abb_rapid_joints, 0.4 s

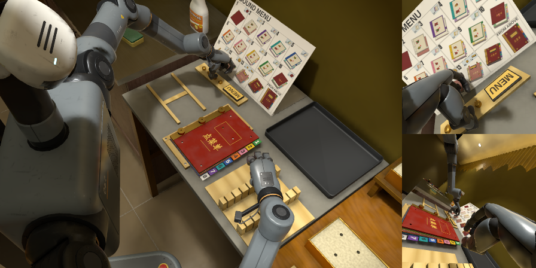R joints 38 31 -66 80 -36 30 77, 482 137 153, 5 64 -77, 5 77 64, 12, tips 17 32 123, 25 61 125, 6 61 124, -14 61 121. L joints 30 88 -86 65 -18 4 138, 477 653 49, -1 0 -100, -89 -45 1, 18, tips 18 -22 108, 26 -68 109, 6 -44 75, -13 -40 67. Torso joints 799. Base. Camera 261 -395 1042, 8 61 -79, 99 -13 -1
T_ROB_R: MoveAbsJ [37.7,31.1,-66.2,80.1,-36.5,30.4,77.1], vmax, fine, tool0;
T_ROB_R: g_MoveTo 12.2;
T_ROB_R: Set_thumb [16.8,32.4,123.2];
T_ROB_R: Set_index [24.8,61.3,124.8];
T_ROB_R: Set_middle [5.6,61.0,124.4];
T_ROB_R: Set_ring [-13.9,61.4,120.8];
T_ROB_L: MoveAbsJ [29.8,87.9,-86.1,65.4,-18.3,4.4,138.2], vmax, fine, tool0;
T_ROB_L: g_MoveTo 18.0;
T_ROB_L: Set_thumb [17.5,-21.7,107.6];
T_ROB_L: Set_index [25.9,-68.4,108.9];
T_ROB_L: Set_middle [5.6,-44.0,75.2];
T_ROB_L: Set_ring [-13.1,-40.0,66.7];
Set_torso [799.2];
Set_base [0.0,0.0,0.0];

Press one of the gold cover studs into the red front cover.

T_ROB_R: g_MoveTo 12.1;
T_ROB_R: Set_thumb [16.9,32.3,123.2];
T_ROB_R: Set_index [24.6,61.8,124.7];
T_ROB_R: Set_middle [5.6,60.3,124.4];
T_ROB_R: Set_ring [-13.4,60.7,120.7];
T_ROB_L: MoveAbsJ [28.9,87.1,-85.2,64.6,-18.0,4.3,137.6], vmax, fine, tool0;
T_ROB_L: g_MoveTo 9.6;
T_ROB_L: Set_thumb [16.7,-24.9,107.7];
T_ROB_L: Set_index [25.8,-68.1,108.6];
T_ROB_L: Set_middle [5.6,-43.0,75.1];
T_ROB_L: Set_ring [-13.1,-41.0,66.6];
